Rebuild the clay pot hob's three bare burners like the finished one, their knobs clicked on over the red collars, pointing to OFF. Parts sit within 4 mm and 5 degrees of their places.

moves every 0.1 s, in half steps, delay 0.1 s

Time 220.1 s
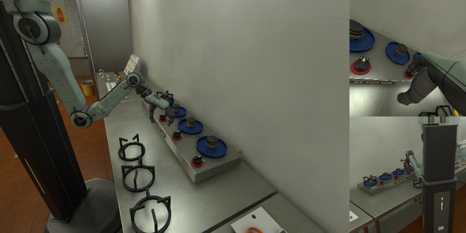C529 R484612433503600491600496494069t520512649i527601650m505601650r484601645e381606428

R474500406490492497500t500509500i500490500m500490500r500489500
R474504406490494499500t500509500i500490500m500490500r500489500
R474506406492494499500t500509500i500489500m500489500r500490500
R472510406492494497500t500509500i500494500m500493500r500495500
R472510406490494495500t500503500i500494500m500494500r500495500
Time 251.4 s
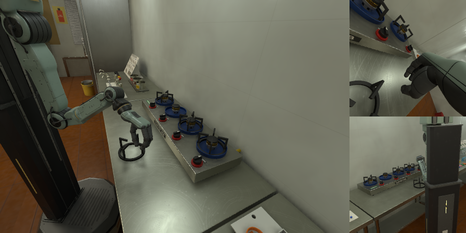C529 R459619399502595467595487471026t519533649i528579650m505578649r484580646e349607430

B450499526
B456499523
B466499518
B478500511
B490500504
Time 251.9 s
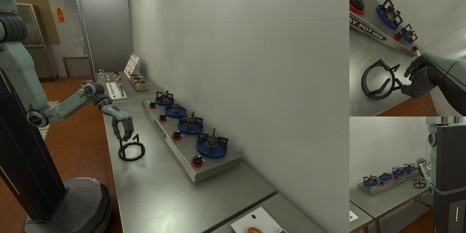C529 R437619411506594468597487479026t519533649i528579650m505578649r484580646e327607432

R506504498
hold
hold
hold
R498508498
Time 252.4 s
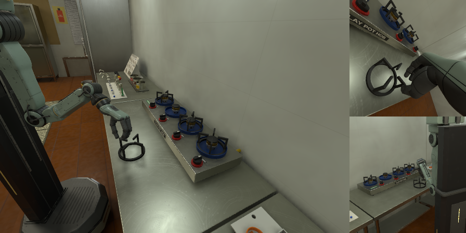C529 R437619411505595468597487479026t519533649i528579650m505578649r484580646e327607432

R502520494
R502518494
R500510498
hold
hold
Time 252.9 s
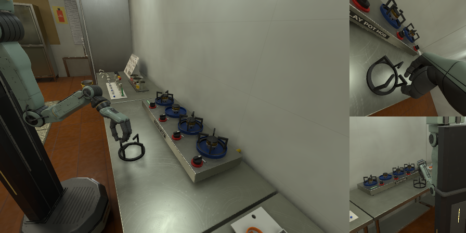C529 R437623410505595468597488479026t519533649i528579650m505578649r484580646e325607432

hold
hold
hold
R510504497500502500500
R521506493
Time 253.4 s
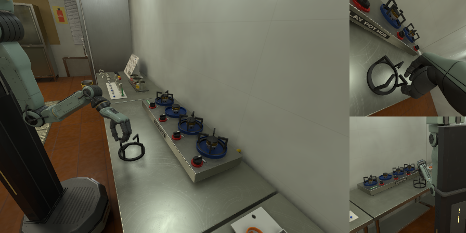C529 R437623410505595468597487479026t519533649i528579650m505578649r484580646e326607432

R529512492
R531520492
R523524494
R510526497
R502522500
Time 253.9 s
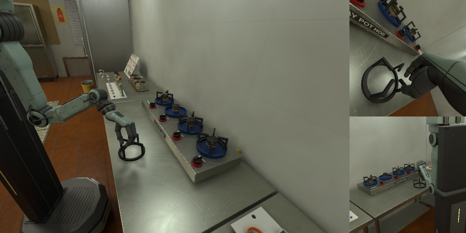C529 R444629408505595468597488478026t519533649i528579650m505578649r484580646e330606432

R498516500t500502500i500499500m500499500r500498500
R500512500t500505500i500495500m500496500r500494500
R500508500t500505500
Rt500504500i500495500m500496500r500494500
Rt500504500i500495500m500496500r500494500
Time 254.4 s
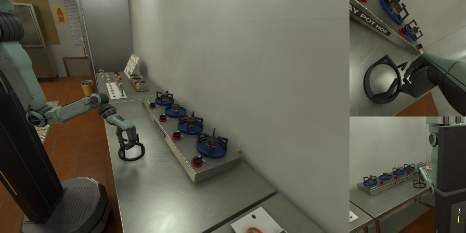C529 R444632408505595468597488478016t520539649i528574650m505574649r484573646e329606432

Rt500504500i500495500m500496500r500494500
Rt500504500i500495500m500496500r500494500
Rt500504500i500495500m500496500r500494500
Rt500504500i500495500m500496500r500495500
Rt500499500i500500499m500496501
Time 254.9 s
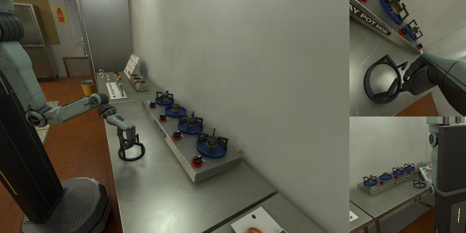C529 R444631408505595468597487478005t520543649i528568651m505568649r484564646e329606432

Rm500496500
Rt501510497i499492498m500498499r500498499
Rt503528490i499482495m501494496
Rt505542480i498474489m501489494
Rt506546475i498471486m501487493r500499500
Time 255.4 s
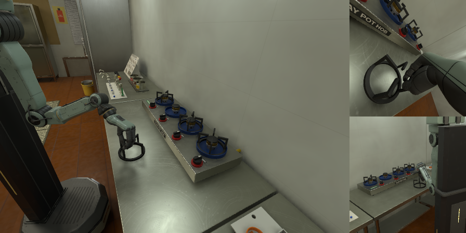C529 R444631408505595468597487478002t520545648i528567651m505566650r484562645e329606432

Ri497470485m501486493r501494497
hold
hold
R500494500i498469485r501496499
R502488500
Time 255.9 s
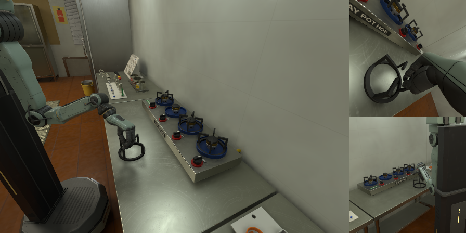C529 R444631408505595468597488479001t520546648i527567651m505566650r484559644e329606432

R506474504
R507462511
R518452527502498500500
R529444542502496500500
R537442551502496498500i497469484r500499500
